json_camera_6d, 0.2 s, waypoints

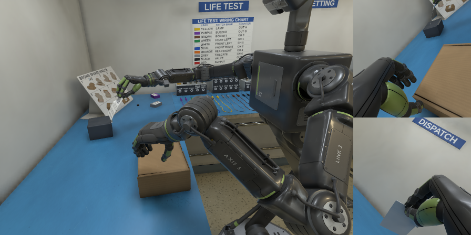R -245 -96 910, -62 78 -10, -54 -52 -66, 0, tips 16 42 124, 21 52 126, 4 52 126, -12 47 120, -27 49 109. L -58 100 577, -10 78 62, 84 40 -37, 37, tips 15 -20 125, 21 -73 125, 4 -73 125, -13 -74 121, -27 -75 109. Base. Camera 1365, -4 -93 -38
{"right": {"position": [-0.245, -0.096, 0.910], "rotation": [0.567, 0.351, -0.745, -0.544, -0.520, -0.659], "gripper": 0.000, "thumb": [0.016, 0.042, 0.124], "index": [0.021, 0.052, 0.126], "middle": [0.004, 0.052, 0.126], "ring": [-0.012, 0.047, 0.120], "little": [-0.027, 0.049, 0.109]}, "left": {"position": [-0.058, 0.100, 0.577], "rotation": [0.530, -0.483, 0.697, 0.842, 0.395, -0.367], "gripper": 0.037, "thumb": [0.015, -0.020, 0.125], "index": [0.021, -0.073, 0.125], "middle": [0.004, -0.073, 0.125], "ring": [-0.013, -0.074, 0.121], "little": [-0.027, -0.075, 0.109]}, "base": [0.000, 0.000, 0.000]}

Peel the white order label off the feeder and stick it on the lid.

{"right": {"position": [-0.226, -0.078, 0.867], "rotation": [0.551, 0.377, -0.744, -0.564, -0.489, -0.665], "gripper": 0.000, "thumb": [0.017, 0.061, 0.116], "index": [0.020, 0.038, 0.120], "middle": [0.005, 0.046, 0.123], "ring": [-0.012, 0.047, 0.121], "little": [-0.027, 0.049, 0.109]}, "left": {"position": [-0.058, 0.100, 0.577], "rotation": [0.530, -0.483, 0.697, 0.842, 0.395, -0.367], "gripper": 0.037, "thumb": [0.015, -0.020, 0.125], "index": [0.021, -0.073, 0.125], "middle": [0.004, -0.073, 0.125], "ring": [-0.013, -0.074, 0.121], "little": [-0.027, -0.075, 0.109]}, "base": [0.000, 0.000, 0.000]}
